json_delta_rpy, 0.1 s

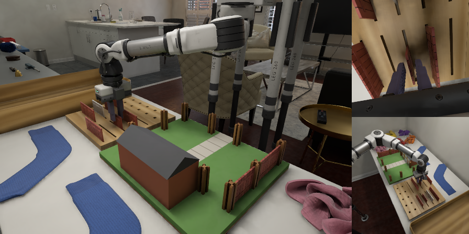R 746 -157 61, 1 0 -100, -100 8 -1, 20. Base. Camera 1141 483 406, -67 -60 -43, -67 74 0

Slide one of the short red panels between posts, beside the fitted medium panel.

{"arm": {"grip": 0.00}}
